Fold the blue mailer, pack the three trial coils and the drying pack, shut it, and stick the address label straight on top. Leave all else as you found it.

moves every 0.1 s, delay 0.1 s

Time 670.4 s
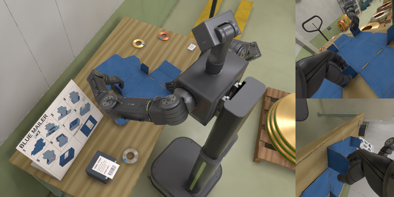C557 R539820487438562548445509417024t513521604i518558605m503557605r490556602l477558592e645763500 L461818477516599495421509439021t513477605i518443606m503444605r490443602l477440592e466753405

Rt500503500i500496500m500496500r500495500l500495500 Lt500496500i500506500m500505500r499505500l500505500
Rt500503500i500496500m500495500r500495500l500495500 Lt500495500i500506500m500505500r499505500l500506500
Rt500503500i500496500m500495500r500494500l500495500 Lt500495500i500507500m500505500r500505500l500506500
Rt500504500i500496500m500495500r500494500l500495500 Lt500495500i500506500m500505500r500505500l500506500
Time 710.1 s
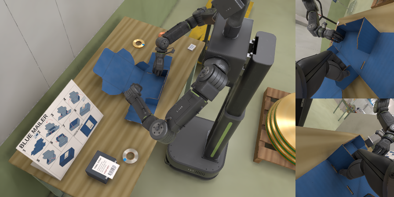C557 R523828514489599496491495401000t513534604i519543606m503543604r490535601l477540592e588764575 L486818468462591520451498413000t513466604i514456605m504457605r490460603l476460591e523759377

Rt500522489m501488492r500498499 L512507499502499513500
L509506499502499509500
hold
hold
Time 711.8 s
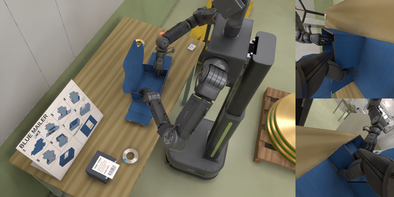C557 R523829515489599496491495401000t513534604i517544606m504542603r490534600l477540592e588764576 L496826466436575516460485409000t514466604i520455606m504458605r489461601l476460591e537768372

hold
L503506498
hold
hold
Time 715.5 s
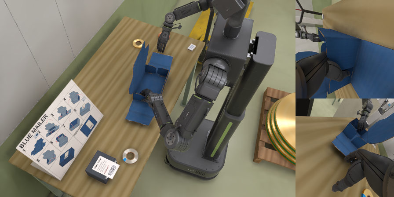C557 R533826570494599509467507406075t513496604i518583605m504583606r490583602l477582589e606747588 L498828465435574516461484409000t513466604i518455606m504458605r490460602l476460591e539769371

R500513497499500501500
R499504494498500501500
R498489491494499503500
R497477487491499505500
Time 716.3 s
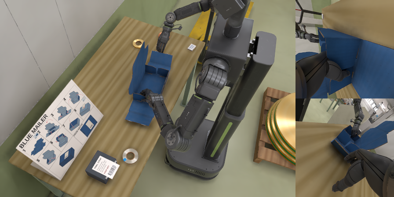C557 R531818562485599493468489406074t513496604i518583605m504582605r490583602l477582589e608747588 L498828465434573516461484409000t513466604i518455606m504458605r490460602l476460591e539769371

R487471459485498510500m500503500e499502499
R486475457487497510500m500503500
R486480455488497510500
R485484455490498510500
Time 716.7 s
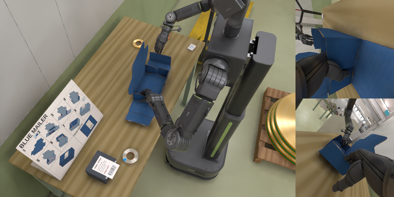C557 R525808546474593475474468409075t513496604i518582606m503583605r490583602l477582589e608749588 L498828465434573516461484409000t513466604i518455606m504458605r490460602l476460591e539769371

R485490454491498509500
R485495453493498509500m501500500
R485501453495498508500i500502499m500498500 Lt503474487m500505498
R486506454497499507500e484520488
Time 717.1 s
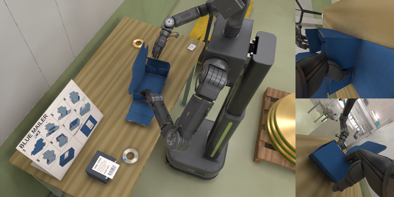C557 R520805530465587466480457412075t513496604i517582605m504585605r490583602l477582589e605755584 L498828465434573516461484409000t513466604i518455606m504458605r490460602l476460591e539769371

R487513460499499507500
R490518466501500506500
R493521476504501505500
R497521484506502504500i501499501
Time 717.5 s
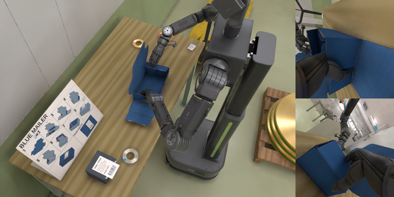C557 R515810518459584465484456412076t513496604i517586604m503583605r490583602l477582589e600762580 L498828465434573516461484409000t514466604i518455606m504458605r490460602l476460591e539769371

R500521491510503503500i501498501
R501519495512503502500i501496501
R501513498510503501500i501495501
R501507500i501496501
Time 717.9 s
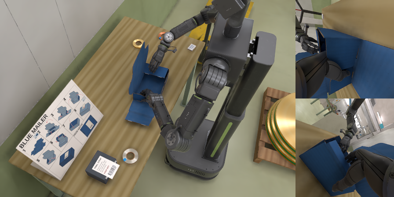C557 R515817516456587477482466408076t513496605i517584605m503583605r490583602l477582589e599762579 L498828465434573516461484409000t514466604i518455606m504458605r490460602l476460591e539769371

Ri501497501
hold
Ri500497501
hold
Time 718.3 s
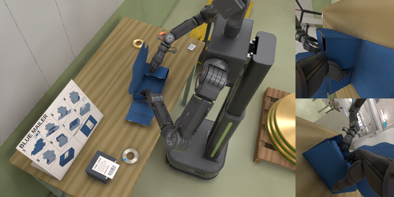C557 R515817516455587478481467407075t513496605i518583605m503583605r490583602l477583589e599762580 L498828465434573516461484409000t514466604i518455606m504458605r490460602l476460591e539769371

hold
hold
R501504497503501501500t500503500i500501500m500496500r500498500l500497502 L500503498
R502507495506503502500t500509500m500490500r500492500l500492503 L500502498
R503510494509504503500t500512500m500487500r500489500l500489503
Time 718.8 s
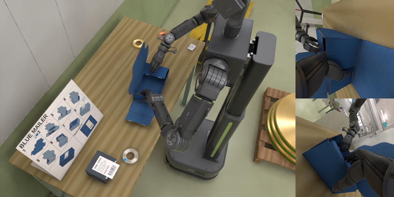C557 R515818516455587479481468407074t513496605i518583606m503582605r490583602l477582589e599762580 L498828465434573516461484409000t514466604i518455606m504458605r490460602l476460591e539769371

R503509495510504503500t500511500m500488500r500489500l500491502e494494503
R503509497510503503500t500501500i500499500m501500500r500499500l500500501
R503510498509503503500t500502500i500496500m501502500l500505499
R503510499508503503500 L501502499500500500500
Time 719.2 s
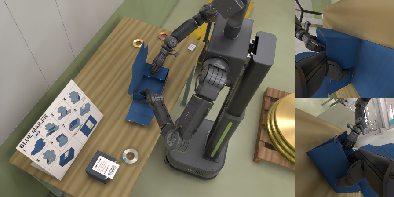C557 R516821515451587492477478405058t513507605i518583606m503573605r490573603l476573592e597761580 L498828465434573516461484409000t514466604i518455606m504458605r490460602l476460591e539769371

R502511500507504504500
R502515504507503502500t500505500i500495500m500496500r500496500l500497501
R501519507506503501500t500505500i500494500m500495500r500495500l500495501
R500518505504502499500t500505499m500495500r500495500
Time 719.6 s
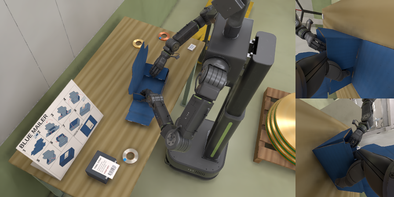C557 R516825515448586500475484405055t513509605i517580605m504574605r490574602l477576591e600764578 L498828465434573516461484409000t514466604i518455606m504458605r490460602l476460591e539769371

R498514499t500505499i500495500m500495500r500496500l500496500
R498512496t500505499i500495500m500495500r500496500l500496500
R498513495t500506500i500495500m500494500r500496500l500496500
R498514496t500507500i500494500m500494500r500496500l500496500
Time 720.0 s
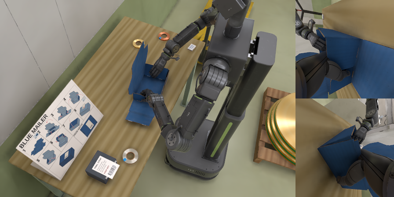C557 R516828515450586503473487405043t513516604i517573605m503569605r490568602l477569592e599766576 L498828465433573516461484409000t513466604i518455606m504457606r490460602l476460591e539769371

R498514496t501509499i500494500m500494500r500496500l500497500
Rt501511498i500494499m500494499r500496500l500497500 L499503499
Rt501508499i500498500m500496500r500496500l500497500
Rt501506499i500501500m500498500 Lt502474487i498520490r499500500
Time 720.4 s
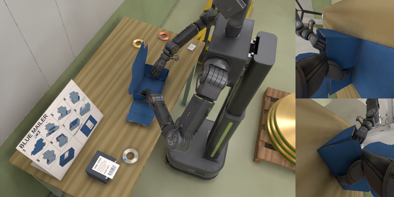C557 R516829514451587503472488405035t512516604i517565605m503562605r490563603l477565592e598767575 L498828465433573516461484409000t514466604i518455606m504458605r490460602l476460591e539769371

Rt501504499i500503500
Rt502503500m500501500
Rt502503500i500502500
hold
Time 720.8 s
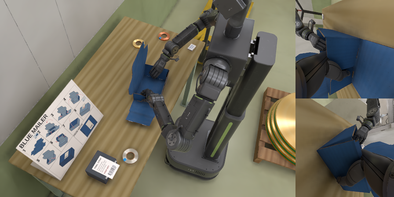C557 R516829514452587504472489405038t511514604i517567605m503562605r490561602l477563592e598768575 L498828465433573516461485409000t514466604i518455606m504458606r489460602l476460591e540769371

Rt501503500i500501500
Ri500501500
hold
Rt501503500i500501500
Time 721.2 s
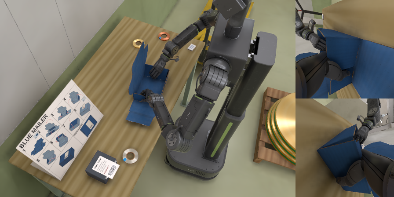C557 R516829514451587504472489405040t512513604i517569605m503562605r490561602l477563592e598768575 L498828465433573516461485409000t514466604i518455606m504458606r489460602l476460591e540769371

hold
hold
Rt501503500
hold
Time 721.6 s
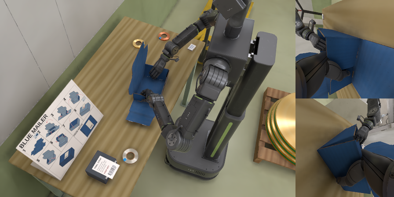C557 R516829514451587504472489405041t512513604i517569605m503562605r490561602l477563592e598768575 L498828465433573516461485409000t514466604i518455606m504458606r489460602l476460591e540769371

Lt501475487i498520489r501502500
hold
hold
hold
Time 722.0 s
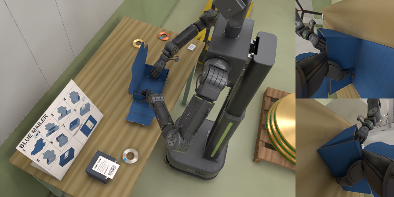C557 R516829514451587504472489405041t512513604i517569605m503562605r490561602l477563592e598768575 L498828465433573516461485409000t513466604i518455605m504458606r490461603l476460591e540769371

hold
R499504502500499503500
R498498504500498503500t501509499i500497500m500498500
R499494507501499503500t502519497i500492500m500495499
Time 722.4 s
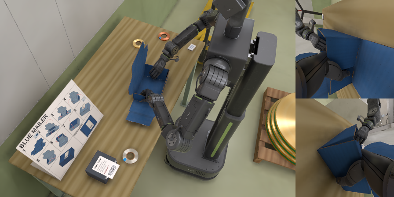C557 R516829514451587504473489404040t512513604i517569605m503562605r490561602l477563592e598767575 L498828465433573516461485409000t513466604i518455605m504458606r490461603l476460591e540769371

R500491510503500502500t503528492i500486498m500492497
R503492510504502501500t502528491i500487498m500491497
R504495508505503499500t501526490i500488497m500489497r500499500l500498500
R503497505505503499500t500519493i500490498m501490498r500495500l500494500
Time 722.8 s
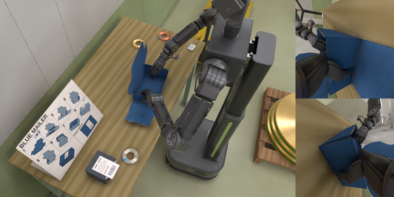C557 R516827518451587508472492404013t514530602i517556604m503556603r490561602l477563592e600766577 L498828465434573516461484409000t513466604i518455605m504458605r490461603l476460591e539769371

R502499504t500515495i500492498m501490498r500494500l500493500
Rt500515495i500494499m500491498r500493500l500493500
R501501502t500515494i500493498m500490497r500495500l500495500
R501503500t500514494r500496500l500496500
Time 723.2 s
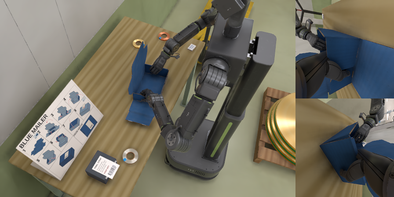C557 R516827519452587512470497405005t514534602i518551603m503551604r490554603l476555592e601766576 L498828465434573516461485409000t513466604i518455605m504458606r490461603l476460591e539769371

R501506499499499501500t499510496i500497499m500494498r500496499l500497500
R500509498t498506498i499500500m500496499
R500511497t498502500i500502501m500497500l501499500 Lr500503499
Rt499500500i500504501m500498500r500499500
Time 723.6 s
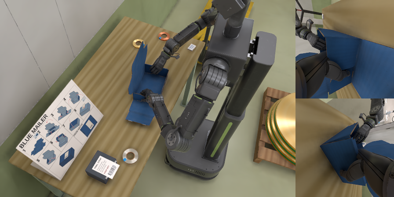C557 R516827519451587511470496405006t512532603i517551603m503550604r490551602l476552592e600767576 L498828465434573516461484409000t513466604i518455605m504458606r490460603l476460591e539769371

Rt502501500i500504501m500499500r500499500l501499500
R500508500t502501500i500504501
Rt502501500m500501501
Rt502500500i500502501
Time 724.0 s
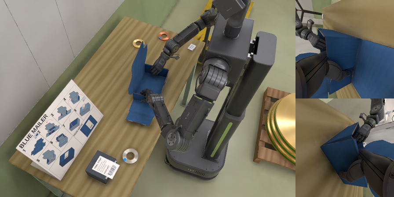C557 R516828518452587511470496405011t511529604i517555604m503549604r490550602l477551592e600767576 L498828465434573516461484409000t513466604i518455605m504458606r489461603l476460591e539769371

hold
R500508500t501498500i500502500m500503500r500503500l499504500
R500509499t500492500i500504500m500508500r500509500l500507500
R499510498t500489500i500505500m500511500r500509500l499512500
R499510498m500509500r500509500l500511500
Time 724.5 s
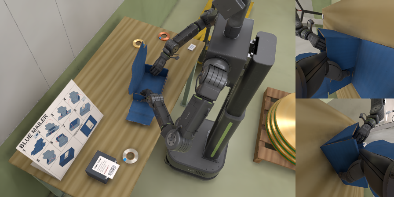C557 R516829518453587511470495405021t512523604i517559605m503555605r490555602l477556592e599768575 L498828465434573516461485409000t513466604i518455605m504458606r489461603l476460591e539769371

R499510498r500506500
R499510499i500501500
R500510500m500501500
hold
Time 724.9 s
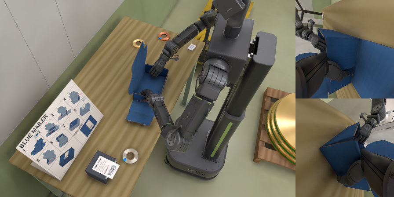C557 R516830516453587511470496405033t512517604i517562605m503562605r490563602l477565592e599769574 L498828465434573516461485409000t513466604i518455605m504458606r489461603l476460591e539769371

Li498520490r501503498
hold
Rt501500501
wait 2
R500508502496498504500
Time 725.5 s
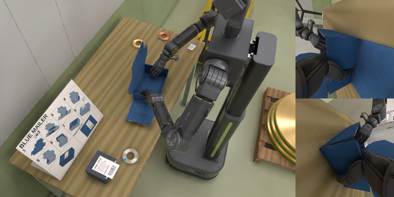C557 R516830516453588511470496405034t513516605i517563605m503563605r490563602l477565592e599769574 L498828465434573516461485409000t513466604i518455606m504458606r489461603l476460591e539769371

R500507503493496505500
R500507504491494506500
R501507506490493506500
R501507507490493506500
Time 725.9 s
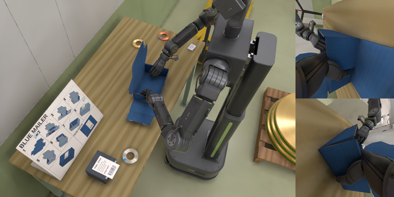C557 R516829516451587503474489404036t513514605i517563605m503563605r490563602l477565592e597766576 L498828465434573516461485409000t513466604i518455605m504457606r489460603l476460591e539769371

R500507507490494506500t500503499 Li498519490r502505498
Rt500506499
Rt499508499
Rt498510499 Li498516492r502508496l501501500
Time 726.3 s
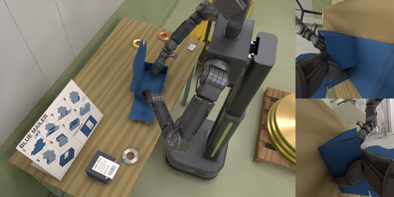C557 R515829519445584496484484403041t515509605i517563605m503563605r490563602l477565592e592757581 L499827465434573515461484409000t512468604i518457605m504457606r489458604l476460591e539769372

Rt497511499
R504508493491503498500t497512499
Rt497513498
Rt496514498
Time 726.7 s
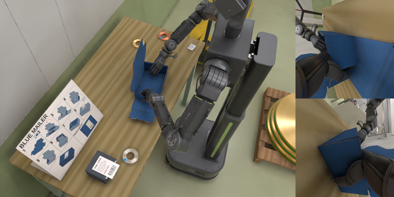C557 R514829520444583496484484403040t515510605i517563605m503563605r490563602l477565592e591757581 L499827465434574516461484409000t512468604i518458605m504457606r489458604l477460592e539769372

Rt496515498
Rt496516498
R505509491493503496500t496517498
R506509490495504495500t496517497e503509495
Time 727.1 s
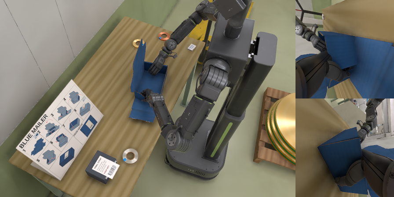C557 R514829520444583496484484403039t514511605i517563605m503563605r490563602l477565592e591757581 L499827465434574516461484409000t512468604i518458605m504457606r489458604l477460592e539769372

R506509489496505495500t495518497e502509495 Lt503473487i498514492
R505509488497506495500t496518497e507515493
R505507486497506498500t497517497e513520490
R504507486499504501500e511518490
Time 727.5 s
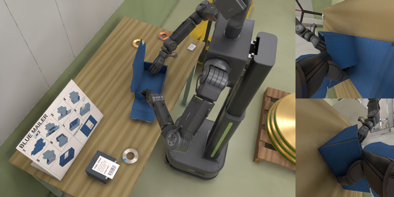C557 R515830520452587502475488404034t508516604i517563605m503563605r490563602l477565592e593759580 L499827465434574516461484409000t513468604i518458604m504458605r490459603l477460592e539769371

R502506489503501503500t503515497e510516490
R501506493504502502500 Li498514493m500504498r501506497
R501507495505502502500t504515497
R501507497505503502500t504514497
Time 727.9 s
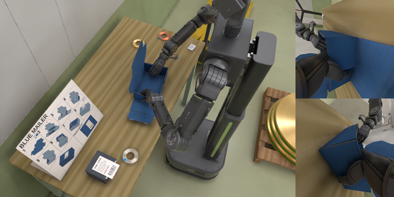C557 R515830517452588507472493404032t509518604i517563605m503563605r490563602l477565592e595764578 L498828465434573516461484409000t513467604i517456605m504458605r489460603l477461592e539769371

R501507499504502502500t505513497 Li499517492
Rt505511498
R500506499
Rt504508498
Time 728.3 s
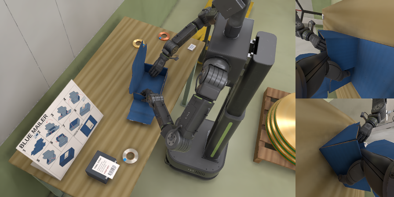C557 R515830517453587511470496405030t511520604i517563605m503563605r490563602l477565592e596765577 L498828465434573516461484409000t513467604i517456605m504458605r489461603l477461592e539769371

Rt504507499
Rt505507499 L499503499t502480491i499513494m500503499r501504498
Rt505506499 L500502501t500493498i500505499m500501500r500501499
R501505499t504506499 L500502504t500501500i500499500m500499500r500499500l500499500
Rt504505499 L500500505t500501500i501499500m500499500r500499500l500498500
Rt503504499 L500499503t500501499i500498499m500498499r500498500l500497500
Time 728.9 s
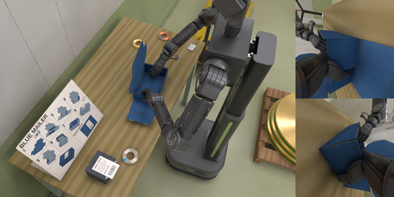C557 R515830517452587511471496405030t513520604i517563605m503563605r490563602l477565592e596765577 L499828466434573516461484409000t513468605i517455606m504457606r489460602l477461591e539769372

L500495501t500502500i500498500m500497500r500497500l500497500
Rt502503500 L500489499t500505500i500494500m500492500r500493500l499493500
L501475495t500512500i500489500m500488500r500486500l498484501
Rt501502500 L502461492t500515500i500485500m500485500r500482501l499480501
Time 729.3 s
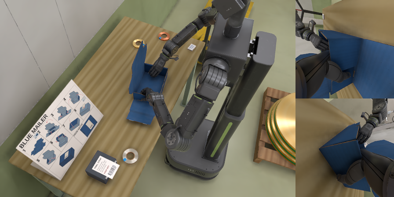C557 R515830517452587511471496405031t514519604i517563605m503563605r490563602l477565592e597765577 L498825467434573516461484409009t513472604i517450606m504451605r489455602l477455591e539768371

L503451489500499499500t500517500i500483500m500484500r500482500l499482501
Rt500501500 L501450484499498496500t499517500i500483500m500484500r500482500l499481499
L494463467497495487500t500518500i500483500m500482500r500480499l500485498
Rt499500500 L487480449496493479500t500516500i500485500m500483500r500482499l501487497
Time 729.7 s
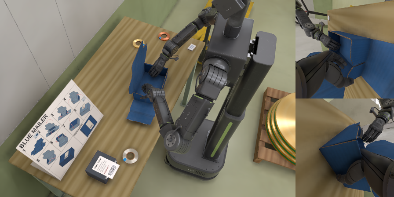C557 R515830517452587511471495404032t514519604i517563605m503563605r490563602l477565592e596765577 L499810462435575514462485409049t513492605i517430606m504431605r489432603l475429592e536759364

L481494434495490473500t500509500r500488499l502492497
Rt499500500 L478499428494489471500l501494498
Rt499500500 L477500426494488470500l500497498
Rt500499500 L477501428494488471500
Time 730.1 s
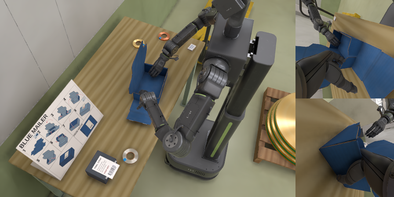C557 R515830517452587510471495404032t513518604i517563605m503563605r490563602l477565592e596765577 L494807440460591504468489406075t513504605i517417606m504417605r489417602l477420590e535740355

Rt500499500 L479507435496489475500
L483515445497492480500
L488525459498495488500
L492529472
